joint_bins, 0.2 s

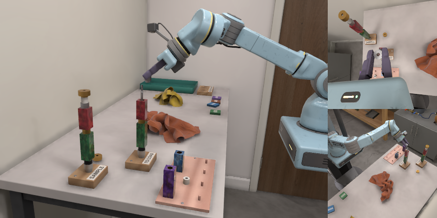R joints 7 66 89 95 93 -95 113, 631 336 276, 75 11 -65, 15 -99 -1, 18. Torso joints 524. Base. Camera 420 1055 399, 21 -93 -29, -97 -23 3

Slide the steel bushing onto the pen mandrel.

127 130 127 123 126 131 123 0 128 128 128 128
